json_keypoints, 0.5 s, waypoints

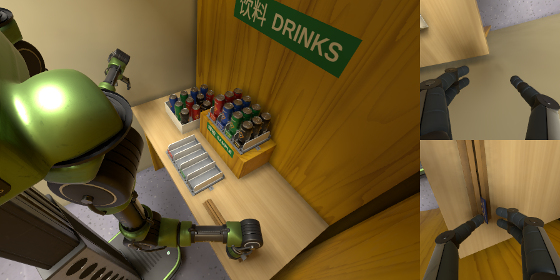R 321 -485 75, 35 -10 -93, 89 -26 37, 21, tips 0 -20 145, 12 18 146, -12 19 146. L 515 601 212, 19 18 -97, -82 58 -5, 72, tips 0 45 146, 12 -44 146, -12 -44 147. Base. Camera 45 -471 1010, 52 38 -77, 65 -76 6
{"right": {"points": [278.4, -473.0, 186.8, 302.3, -479.3, 67.6, 339.1, -490.0, 82.6], "thumb": [0.0, -19.6, 145.0], "index": [11.5, 18.5, 146.3], "middle": [-11.5, 18.9, 146.4]}, "left": {"points": [492.7, 579.3, 327.7, 477.5, 627.5, 209.5, 553.0, 574.3, 214.2], "thumb": [0.0, 45.4, 145.7], "index": [11.5, -44.2, 146.4], "middle": [-11.5, -44.2, 146.6]}, "base": [0.0, 0.0, 0.000]}

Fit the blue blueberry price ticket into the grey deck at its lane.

{"right": {"points": [279.6, -472.5, 169.2, 307.0, -479.8, 51.4, 336.7, -488.6, 63.6], "thumb": [0.0, -15.6, 145.0], "index": [11.5, 14.5, 146.3], "middle": [-11.5, 14.9, 146.3]}, "left": {"points": [492.9, 579.3, 327.9, 477.6, 627.5, 209.6, 553.1, 574.3, 214.3], "thumb": [0.0, 45.2, 145.5], "index": [11.5, -44.2, 146.3], "middle": [-11.5, -44.1, 146.3]}, "base": [-0.1, 0.0, 0.000]}
